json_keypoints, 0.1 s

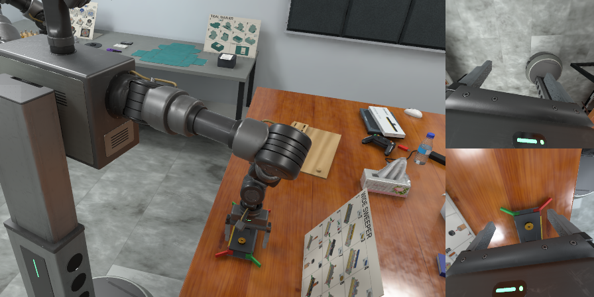R 187 -538 109, 0 0 -100, -28 96 0, 109. L 401 476 314, 0 0 -100, 0 -100 0, 110. Base. Camera -631 -810 975, 77 36 -53, 46 -88 7
{"right": {"points": [187.6, -538.2, 229.2, 205.5, -600.1, 109.1, 169.0, -476.0, 109.4]}, "left": {"points": [400.8, 476.0, 434.3, 400.8, 411.0, 314.3, 400.8, 541.0, 314.3]}, "base": [0.0, 0.0, 0.000]}

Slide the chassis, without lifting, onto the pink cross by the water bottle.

{"right": {"points": [217.7, -513.5, 215.1, 234.0, -575.9, 95.0, 200.7, -450.8, 95.3]}, "left": {"points": [401.1, 476.3, 434.0, 401.1, 411.3, 314.0, 401.1, 541.3, 314.0]}, "base": [-0.2, 0.0, 0.000]}
